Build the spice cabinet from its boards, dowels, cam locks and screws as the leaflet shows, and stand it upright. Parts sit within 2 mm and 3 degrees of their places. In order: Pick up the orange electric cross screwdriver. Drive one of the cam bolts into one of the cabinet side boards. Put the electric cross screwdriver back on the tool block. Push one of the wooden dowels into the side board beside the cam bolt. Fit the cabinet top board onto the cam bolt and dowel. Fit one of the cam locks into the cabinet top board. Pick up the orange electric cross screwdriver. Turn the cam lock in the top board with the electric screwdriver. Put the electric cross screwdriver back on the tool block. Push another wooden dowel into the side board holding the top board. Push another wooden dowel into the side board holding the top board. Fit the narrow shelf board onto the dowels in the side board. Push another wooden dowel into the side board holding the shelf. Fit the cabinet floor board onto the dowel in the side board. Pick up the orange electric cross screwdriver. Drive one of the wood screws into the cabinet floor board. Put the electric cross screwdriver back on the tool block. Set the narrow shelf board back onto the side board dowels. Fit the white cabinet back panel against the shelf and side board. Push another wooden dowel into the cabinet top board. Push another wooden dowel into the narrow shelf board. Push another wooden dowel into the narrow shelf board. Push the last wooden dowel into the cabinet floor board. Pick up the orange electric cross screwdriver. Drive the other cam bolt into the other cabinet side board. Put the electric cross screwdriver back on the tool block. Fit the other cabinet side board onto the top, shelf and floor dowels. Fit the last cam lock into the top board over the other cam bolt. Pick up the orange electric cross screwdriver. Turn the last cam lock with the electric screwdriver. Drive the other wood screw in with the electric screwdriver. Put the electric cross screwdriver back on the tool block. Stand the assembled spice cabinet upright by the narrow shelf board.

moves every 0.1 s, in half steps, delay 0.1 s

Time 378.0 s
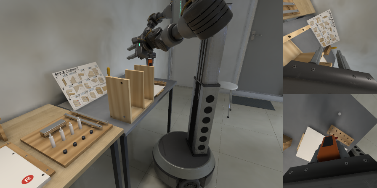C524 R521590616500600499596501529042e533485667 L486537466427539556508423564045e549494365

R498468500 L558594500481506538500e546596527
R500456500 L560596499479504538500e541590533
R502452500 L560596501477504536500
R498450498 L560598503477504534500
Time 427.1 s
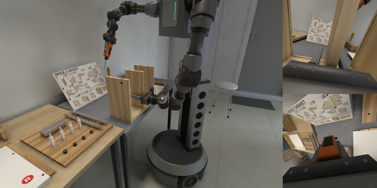C524 R433546561480590461542544579042e470460641 L488609490412494547547501588045e562559431

R511552569523498490500 L594506449e581496458
R516560581527500488500e496524498 L594500447502500498500e581490452
R515566587527500486500 L570476443509500485500e555464412
R511566587527500486500 L547448436516500471500
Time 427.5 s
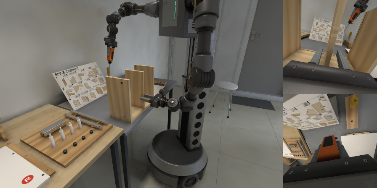C524 R436557575487596476544527586042e470463641 L504610481412495547547500588045e577558422

R511566587529498486500e493532492 L535430431519500460500
R511566585529498486500 L537426427521498456500
R511558559519500489500 L535422427521496456500
R506546528 L529420430521494456500
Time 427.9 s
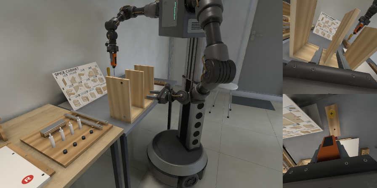C524 R438571593498600496545505589042e468469639 L513597467412512546543477587045e582542396

R502526506502500500500 L507416439521492456500
L482410447521488456500
L464406453521486456500e495388436
L463406457519486456500
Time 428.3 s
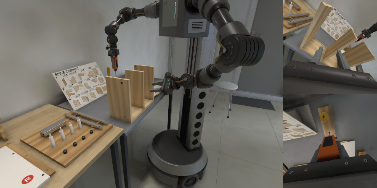C524 R439578597501600499545500589042e467473638 L515580454417533544526453585045e586519377

L461406457519484456500
L463406459517482459500
L463408461515482461500
L465410461513480461500
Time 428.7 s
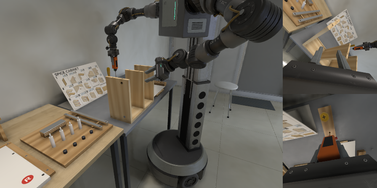C524 R439578597501600499545500589042e467473638 L507561445425553540499438579045e586496367

L461418465513478461500
L451422468511476461500
L438426477509476461500e393430496
L423430486509472459500
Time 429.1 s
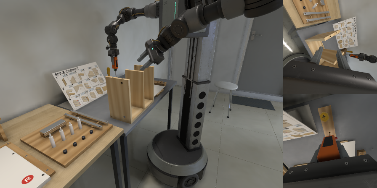C524 R439578597500600499545500589042e467473638 L499543438435568535470435570045e581480364

L413432495507470459500
L410434501507468459500
R500498500 L412434505505468460500
L414432505503466462500
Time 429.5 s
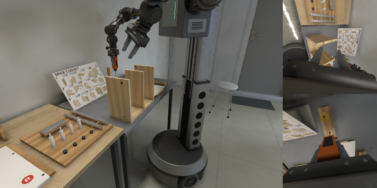C524 R438578597501600499545500589042e467473638 L482529436449582527440444557045e554464368

L430444503502470470500
L462470505501484484500
hold
hold
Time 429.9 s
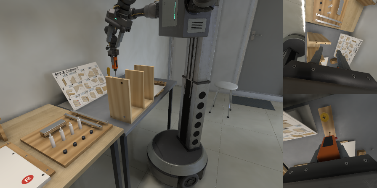C524 R438579597501600499545500589042e467473638 L468518437463591520420458543045e536452377

L504500498500500500500
hold
R500500500
R500512502
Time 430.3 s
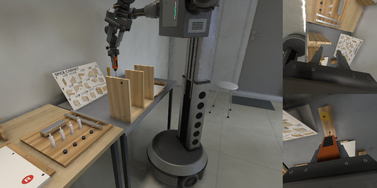C524 R439578597500600499545500589042e467473638 L469518436463591520420458543045e535451378

R500524500
R502534498 L502500498
R502540498502500502500
R502550500e497542490
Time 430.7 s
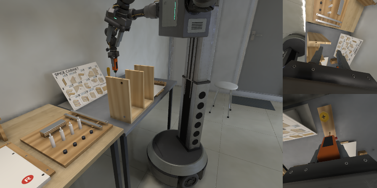C524 R439583597501600499545500589042e466476636 L469518437463591520420458543045e535451378

R502556500
R502552500
R500538500
R500520500
